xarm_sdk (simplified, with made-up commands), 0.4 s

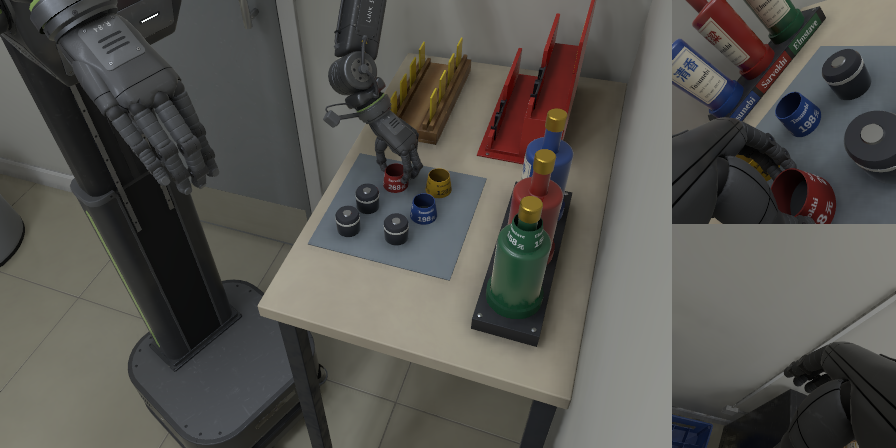R 564 -174 490, 0 0 -100, 100 0 0, 81, tips 13 -10 103, 18 89 104, 3 90 105, -11 90 102, -24 88 86. L 402 304 33, 0 0 -100, -99 -11 0, 37, tips 12 -12 105, 20 -61 106, 5 -62 105, -8 -33 55, -18 -33 49. Base. Camera 984 -358 823, -53 45 -72, 71 69 -9
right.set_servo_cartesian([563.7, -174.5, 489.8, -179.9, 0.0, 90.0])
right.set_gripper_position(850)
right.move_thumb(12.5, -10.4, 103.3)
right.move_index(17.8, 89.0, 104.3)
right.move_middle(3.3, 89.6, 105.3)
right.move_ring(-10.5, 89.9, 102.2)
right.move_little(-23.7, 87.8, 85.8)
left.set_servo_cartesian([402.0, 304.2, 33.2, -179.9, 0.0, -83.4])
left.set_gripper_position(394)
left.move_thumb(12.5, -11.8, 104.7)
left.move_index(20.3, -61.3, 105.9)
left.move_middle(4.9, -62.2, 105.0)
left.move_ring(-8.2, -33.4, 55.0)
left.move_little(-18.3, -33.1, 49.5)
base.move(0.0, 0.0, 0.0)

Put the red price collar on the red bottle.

right.set_servo_cartesian([563.9, -174.3, 489.7, -179.8, 0.0, 90.0])
left.set_servo_cartesian([407.1, 305.0, 80.8, -179.9, 0.1, -83.4])
left.set_gripper_position(214)
left.move_thumb(12.8, -23.3, 103.5)
left.move_index(19.8, -57.4, 104.5)
left.move_middle(4.9, -57.2, 104.0)
left.move_ring(-8.2, -33.4, 52.0)
left.move_little(-17.3, -33.1, 47.4)
